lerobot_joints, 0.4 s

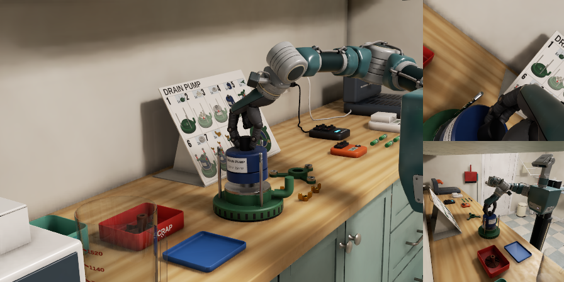R joints 102 33 -87 112 66 -88 78, 537 -11 169, 0 0 -100, 100 0 0, 21, tips 15 29 124, 24 65 125, 6 65 125, -10 43 56, -22 42 51. Torso joints 652. Camera -275 1090 523, 62 -74 -25, -77 -63 -3
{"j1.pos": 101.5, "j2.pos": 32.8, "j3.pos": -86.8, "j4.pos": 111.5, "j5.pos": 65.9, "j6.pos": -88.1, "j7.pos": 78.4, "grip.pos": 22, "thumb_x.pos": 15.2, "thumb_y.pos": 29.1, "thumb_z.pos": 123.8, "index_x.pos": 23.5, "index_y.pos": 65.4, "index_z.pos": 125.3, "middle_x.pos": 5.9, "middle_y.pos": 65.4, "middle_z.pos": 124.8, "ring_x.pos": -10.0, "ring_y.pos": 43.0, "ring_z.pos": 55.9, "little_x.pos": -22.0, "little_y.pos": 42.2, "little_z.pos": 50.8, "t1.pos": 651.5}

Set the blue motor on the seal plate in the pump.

{"j1.pos": 100.8, "j2.pos": 33.1, "j3.pos": -87.0, "j4.pos": 112.0, "j5.pos": 65.0, "j6.pos": -87.8, "j7.pos": 78.9, "grip.pos": 7, "thumb_x.pos": 18.4, "thumb_y.pos": 60.1, "thumb_z.pos": 109.9, "index_x.pos": 20.6, "index_y.pos": 46.5, "index_z.pos": 118.3, "middle_x.pos": 5.1, "middle_y.pos": 51.5, "middle_z.pos": 118.1, "ring_x.pos": -10.1, "ring_y.pos": 43.3, "ring_z.pos": 55.8, "little_x.pos": -21.6, "little_y.pos": 42.2, "little_z.pos": 50.7, "t1.pos": 652.0}
